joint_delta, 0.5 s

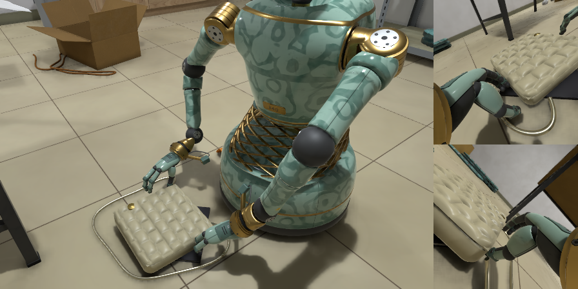R joints 157 134 -43 83 -88 47 -36, 273 -284 57, 47 -5 -88, 87 -13 47, 52, tips 23 7 104, 18 70 105, 3 72 105. L joints 63 -7 20 67 -35 33 10, 321 -44 41, -18 -40 -90, -90 43 -1, 46, tips 13 -9 104, 20 -67 105, 3 -69 105. Torso joints 77. Camera 745 297 728, -65 -49 -57, -60 80 0

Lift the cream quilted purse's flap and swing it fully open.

R463463534608609479377512t494492500i508509500m500500500 L499501505497475494510506t500500500i510489499m500500500
